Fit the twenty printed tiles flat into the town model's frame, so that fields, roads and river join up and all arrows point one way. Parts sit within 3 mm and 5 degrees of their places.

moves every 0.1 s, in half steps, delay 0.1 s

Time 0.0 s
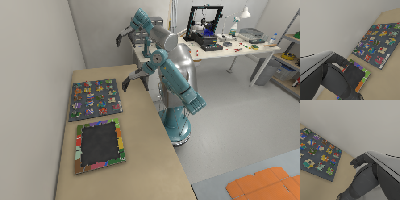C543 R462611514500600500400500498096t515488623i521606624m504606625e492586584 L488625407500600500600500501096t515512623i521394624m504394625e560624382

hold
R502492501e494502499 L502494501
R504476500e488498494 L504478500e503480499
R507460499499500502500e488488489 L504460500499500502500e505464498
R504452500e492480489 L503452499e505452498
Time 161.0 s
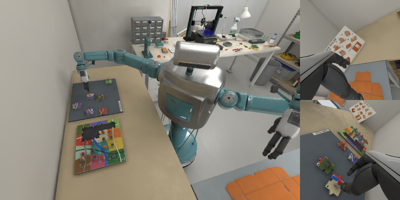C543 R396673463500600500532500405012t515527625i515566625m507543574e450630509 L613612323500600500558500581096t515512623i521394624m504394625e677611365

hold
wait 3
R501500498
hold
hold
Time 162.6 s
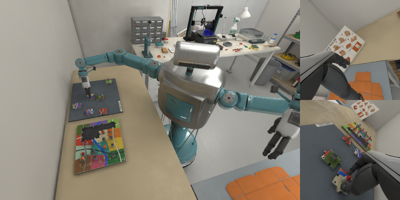C543 R396685462500600500532500405012t515527625i515566625m507543574e450631509 L613612323500600500558500581096t515512623i521394624m504394625e677611365

hold
hold
Rt500506500i500496500
hold
Rt500505500i500496500
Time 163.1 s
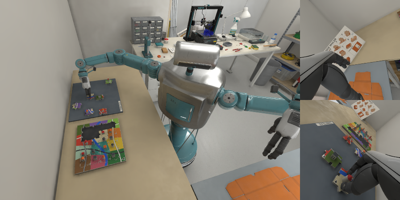C543 R396686462500600500532500405009t515530625i515564625m507543574e450631509 L613612323500600500558500581096t515512623i521394624m504394625e677611365

Rt500505500i500496500
Rt500505500i500496500
Rt500501500i500499500
Rt501504498i501496498m500500499
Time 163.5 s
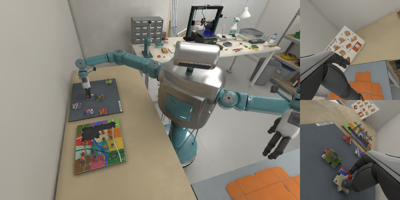C543 R396686462500600500532500405003t515534625i515562626m507543574e450631509 L613612323500600500558500581096t515512623i521394624m504394625e677611365

Rt501506498i501494498m500500497
R500488500
R500464500t501507498i501494499m500500497
R503446495500504500500t500507498m500500497
R505436487500510500500m500500497
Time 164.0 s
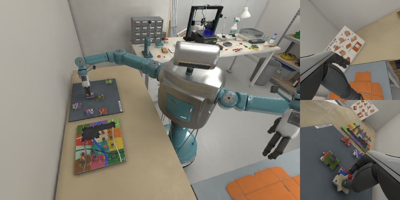C543 R396681462500600500532500405002t515535624i516561625m507543570e450631509 L613612323500600500558500581096t515512623i521394624m504394625e677611365

R513444466500524500500
R524460440500540500500t501506498m500500497
R534478416498552499500e518502527 Le500498500
R539490401498558499500
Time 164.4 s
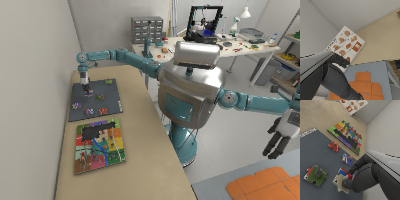C543 R400671453500600501510501401002t515535624i516561626m507544567e453629513 L613612323500600500558500581096t515512623i521394624m504394625e677611365

R540496390498560499500m500501498
R543500385498560499500
R546500382498560499500
R546498382497560501500
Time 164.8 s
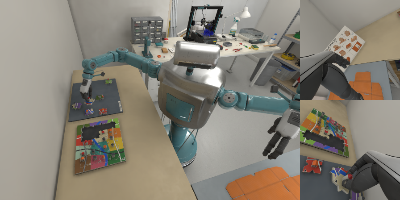C543 R408670429500600501467501406003t515535624i516561626m507545565e453629513 L613612323500600500558500581096t515512623i521394624m504394625e677611365

R544500383497560501500
R544500383497560501500
R544500383498560499500e454498382
R544500383497560501500
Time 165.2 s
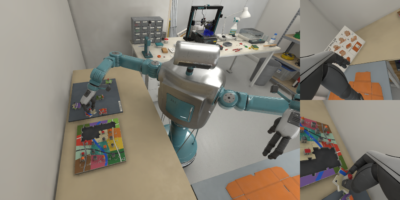C543 R418670404499600500431500428003t515535624i516561626m507545564e444630498 L613612323500600500558500581096t515512623i521394624m504394625e677611365

R541504388497558501500
R540516395498556499500
R531530417500546500500
R520544447499530502500
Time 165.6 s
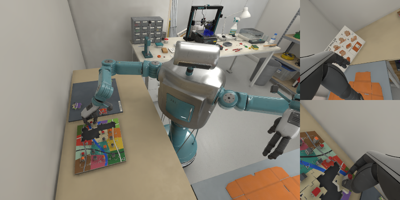C543 R427672381499600500408499462003t515535624i516561626m507545564e439630467 L613612323500600500558500581096t515512623i521394624m504394625e677611365

R510550476499516502500
R504546493
R501532498
R500514500498500499500
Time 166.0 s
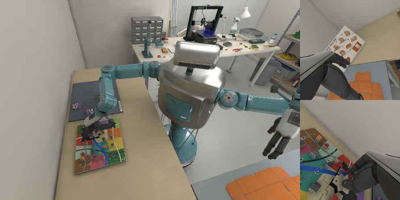C543 R428682376498600500404498472003t515535624i516561626m507545564e440634456 L613612323500600500558500581096t515512623i521394624m504394625e677611365

R499504502
hold
hold
R502500501501498503500
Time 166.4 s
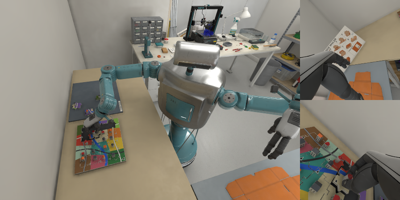C543 R428683376499600499404499472003t515535624i516561626m507545564e440635456 L613612323500600500558500581096t515512623i521394624m504394625e677611365

R506502501499496506500e499494506
R506504501499496506500
R502508501
R500512500
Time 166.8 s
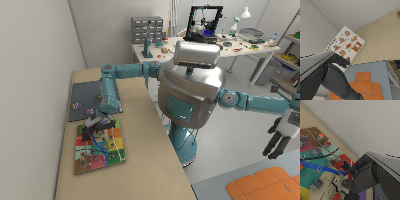C543 R429683377495600499405495470003t515535624i516561626m507545564e440634457 L614612323500600500558500581096t515512623i521394624m504394625e677611365

R500512500
R500510500500502500500
R500510500t501505499i501493498
R500508500
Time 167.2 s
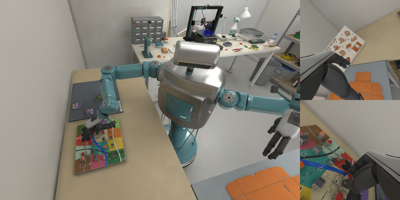C543 R429686377495600499404495471003t515535624i516561626m507545564e440635457 L613612323500600500558500581096t515512623i521394624m504394625e677611365

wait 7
R500502500t500503499i500497499
R500504500t499500500i500499500
Rt500499500i500501500
R500502500t500498500i500502500
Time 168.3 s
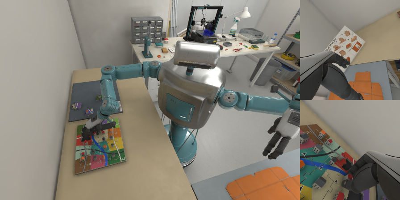C543 R429687377495600499404495471005t515534624i516562626m507545564e440636456 L613612323500600500558500581096t515512623i521394624m504394625e677611365

R500500500t500498500i500502500
R500494500t500497500i500503500
R500474500t500493500i499504500m500500502
R501454503t500495500
R500442504500494500500m499499507
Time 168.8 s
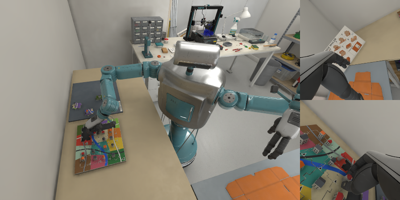C543 R429685377495600499404495471010t515530624i516565626m507545565e440635457 L613612323500600500558500581096t515512623i521394624m504394625e677611365

R500444509500484500500
R501456525500468500500m500501504
R498472544501454498500i500499500m500500502
R499482555501442498500m500500502
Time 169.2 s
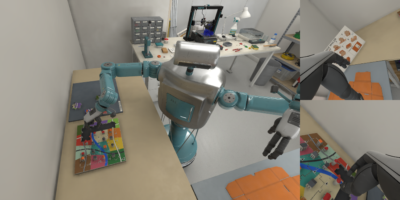C543 R429674379495600499409495459013t515527624i515567626m506544571e439631462 L613613323500600500558500581096t515512623i521394624m504394625e677611365

R499488560501436498500m500500502
R500494563501436498500m500500502
R498496566502436496500
R498500571502434496500
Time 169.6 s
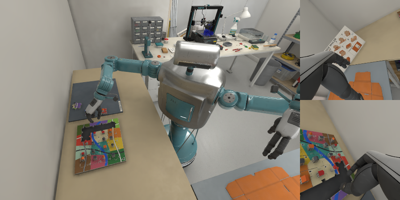C543 R429671392497600498435496424013t515527624i515566626m506544573e440631485 L613612323500600500558500581096t515512623i521394624m504394625e677611365

R498500575503434499500
R498500575503434499500
R498502575503434499500
R499506573503436499500
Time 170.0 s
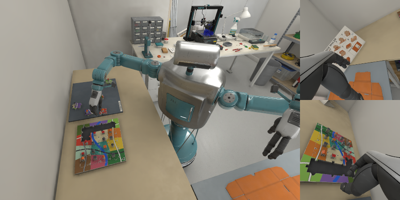C543 R429670407499600498478498402013t515527624i515566626m506543574e446630502 L613612323500600500558500581096t515512623i521394624m504394625e677611365

R500508570503438499500
R500512556502448501500
R501514538502460501500
R501510521502478501500
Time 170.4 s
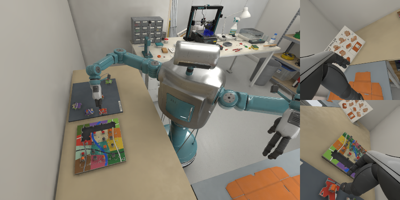C543 R429672422500600499521499402013t515527624i515566626m506543574e451629509 L613612323500600500558500581096t515512623i521394624m504394625e677611365

hold
hold
R500500500501500498500
hold
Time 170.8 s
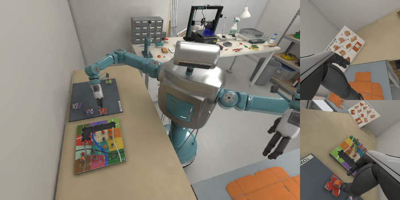C543 R429673424500600500531500405013t515527624i515566626m506543574e451629510 L613612323500600500558500581096t515512623i521394624m504394625e677611365

hold
R501526498
R501550498
R500552500
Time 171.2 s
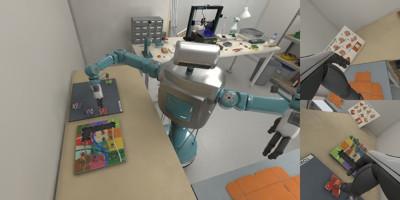C543 R429675424500600500531500405013t515527624i515566626m506543574e451630510 L614612323500600500558500581096t515512623i521394624m504394625e677611365

R500542500
R500530500
R500520500
R500510500
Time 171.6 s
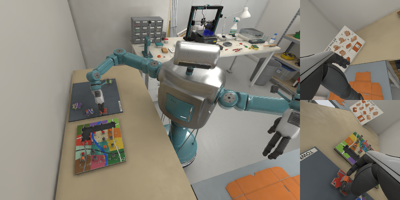C543 R429684424500600500531500405013t515527624i515566626m506543574e451630509 L613612323500600500558500581096t515512623i521394624m504394625e677611365

R500504500
hold
hold
Rt500503500i500496500
Rt500505500i500494500
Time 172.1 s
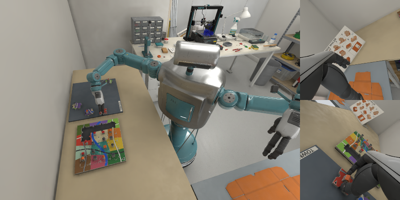C543 R429686424500600500531500405013t515527624i515566626m506543574e450630509 L613612323500600500558500581096t515512623i521394624m504394625e677611365

Rt500505500i500494500
Rt500505500i501493500
Rt500504500i501493500
Rt500501500i500497499
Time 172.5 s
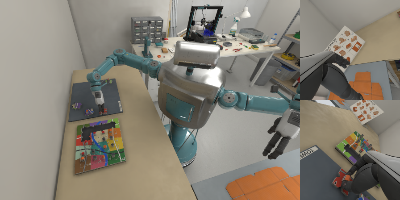C543 R429686424500600500531500405004t515532625i516560626m506543574e450630509 L613612323500600500558500581096t515512623i521394624m504394625e677611365

Rt501505498i501494497m500500499
Rt501508497i501493497m500500497
R500496500t501509498i501493498
R500474500m500500497
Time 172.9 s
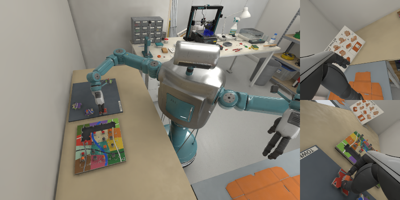C543 R429686424500600500531500405004t515532624i516558625m506544573e450630509 L613612323500600500558500581096t515512623i521394624m504394625e677611365

R498452499t500507498m500500497
R498442495500508500500i501492498m500500497
R497444485500520500500
R492456467500536500500t501507498m500500497
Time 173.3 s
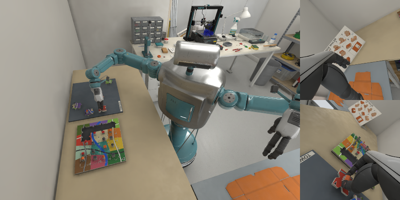C543 R429677424500600500529500404003t515533624i516558626m506544569e451630510 L613612323500600500558500581096t515512623i521394624m504394625e677611365

R488470449500550500500
R485484436500562500500
R484490431498566499500m500501498
R483494424497568501500
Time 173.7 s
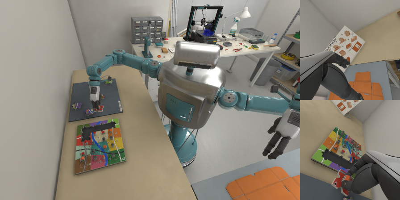C543 R426671414500600500494500400003t515533624i516558626m507544566e448630505 L613612323500600500558500581096t515512623i521394624m504394625e677611365

R481498418499570502500
R478500415500570500500e468508408
R477502412498570499500e472504396
R479504413499570502500e479502386
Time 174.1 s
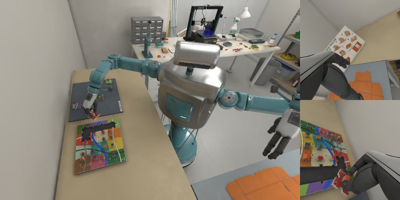C543 R421670395500600500442500419004t515533624i516558626m507545565e440632484 L613612323500600500558500581096t515512623i521394624m504394625e677611365

R479508413499568502500
R480514420499564502500
R484524431501558503500
R490536454501544503500
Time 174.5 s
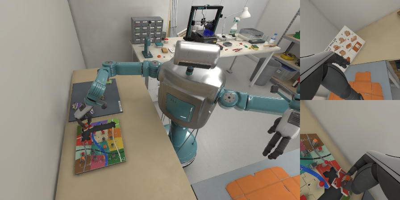C543 R417671379500600499413499451004t515533624i516558626m507545565e439633465 L613612323500600500558500581096t515512623i521394624m504394625e677611365

R495546475500528500500
R497548492500514500500
R499544497
R500526500
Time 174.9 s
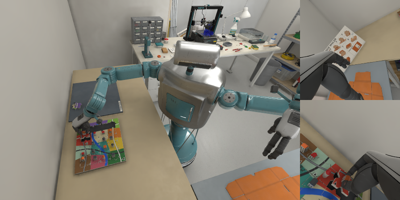C543 R416680372499600499404499472004t515533624i516558626m507545565e441637453 L613612323500600500558500581096t515512623i521394624m504394625e677611365

hold
hold
R499500502
hold
hold
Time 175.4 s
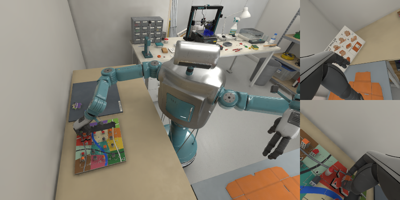C543 R416683372499600499404499472004t515533624i516558626m507545565e441638454 L613612323500600500558500581096t515512623i521394624m504394625e677611365

R500500500
R498502499499502502500
R499504497498502504500
R501508498
R500510500
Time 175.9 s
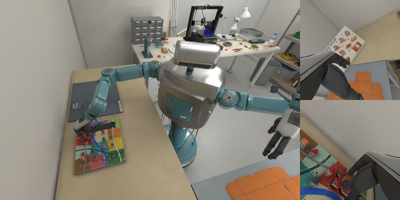C543 R416684372497600499404497473004t515533624i516558626m507545565e441638453 L613612323500600500558500581096t515512623i521394624m504394625e677611365

R500512500
R500512500
R500512500e498496499
Re498494499
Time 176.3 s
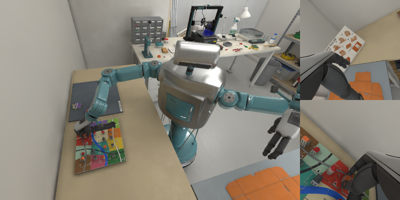C543 R416686372497600499404497473004t515533624i516558626m507545565e441640453 L613612323500600500558500581096t515512623i521394624m504394625e677611365

hold
hold
hold
R500500500500502500500t501504499i501496499
Rt500501500i500499500
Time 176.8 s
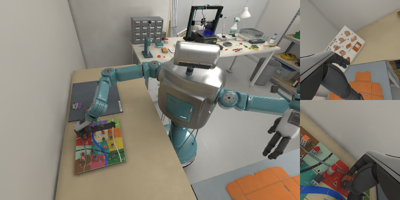C543 R416686372497600499404497474004t515532624i516558626m507545565e441639453 L613612323500600500558500581096t515512623i521394624m504394625e677611365

Rt500499500i500501500
R500502500t500498500i500501500
Rt500498500i500502500
R500496500t500497500i499503500
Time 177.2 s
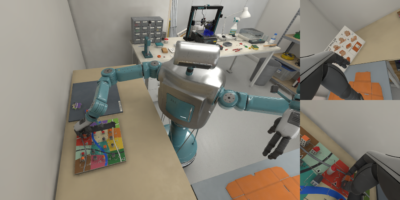C543 R416687372497600499404497474007t515530624i516560626m507545565e441639453 L613612323500600500558500581096t515512623i521394624m504394625e677611365

R500476500t500495500i499508499m500499503
R500452504500498500500t500497500i499506499m500499505
R500434522t500499500m500501504
R502430548500498500500i500501500m500501504
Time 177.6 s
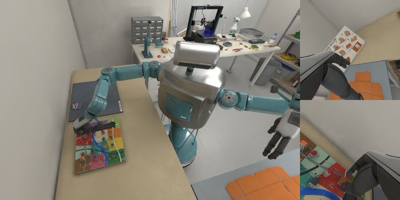C543 R416680373497600499404497473014t515527625i515566625m507544569e441637454 L613612323500600500558500581096t515512623i521394624m504394625e677611365

R502448584500494500500m500500502
R503474614503488499500m500500502
R504492625501484498500m500500502
R503498627501480498500
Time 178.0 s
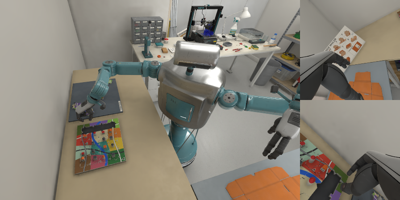C543 R416671392497600499406497467014t515527625i515567625m507545572e439633471 L613612323500600500558500581096t515512623i521394624m504394625e677611365

R504502628501478498500
R504500628501474498500m499499501
R504502628501472498500
R503500627501470498500m500499501e582482629
